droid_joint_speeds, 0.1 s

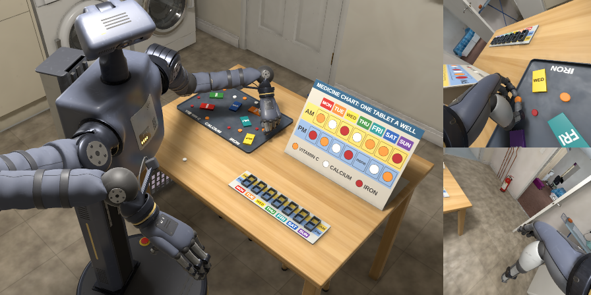R joints 35 122 -20 131 104 -53 31, 383 -379 390, 0 0 -100, 100 0 0, 96, tips 15 -12 123, 21 106 124, 4 106 125, -13 107 122, -28 104 102. L joints -12 43 30 83 80 -91 -85, 349 511 22, 0 1 -100, -50 87 0, 5, tips 18 -33 107, 19 -60 108, 6 -44 66, -10 -41 59, -21 -40 54. Torso joints 684. Base. Camera 661 -912 1236, -24 70 -67, 95 33 0

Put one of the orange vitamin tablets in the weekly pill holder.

[0.00, 0.00, 0.01, 0.00, 0.00, 0.00, 0.01, 0.00, 0.000, 0.000, 0.000, 0.000, 0.000, 0.000, 0.000, 0.000, 0.000, 0.000, 0.000, 0.000, 0.000, 0.000, 0.000, -0.13, -0.35, -0.09, 0.92, -0.37, 0.30, 1.09, 1.00, 0.000, 0.000, 0.000, 0.000, 0.000, 0.000, 0.000, 0.000, 0.000, 0.000, 0.000, 0.000, 0.000, 0.000, 0.000, 0.000, 0.000, 0.000, 0.00]
